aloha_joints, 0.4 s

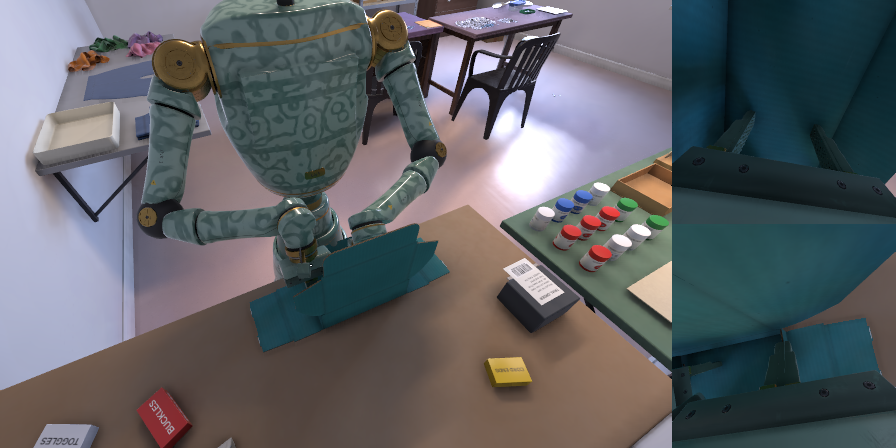R joints 42 31 -67 110 54 -102 98, 456 -120 83, 44 1 -90, 1 -100 -1, 0. L joints 48 12 -73 83 78 -107 10, 407 31 15, 0 1 -100, -100 -2 0, 77. Torso joints 378. Base. Camera 812 -208 723, -64 26 -72, 39 92 -2
[0.830, 0.213, -1.276, 1.457, 1.357, -1.872, 0.178, 0.70, 0.739, 0.542, -1.162, 1.911, 0.945, -1.775, 1.704, 0.00, 0.378, 0.000, 0.000, 0.000]

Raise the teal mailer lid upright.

[0.819, 0.206, -1.281, 1.429, 1.334, -1.845, 0.158, 0.71, 0.690, 0.560, -1.185, 1.953, 0.887, -1.769, 1.735, 0.00, 0.377, 0.000, 0.000, 0.000]
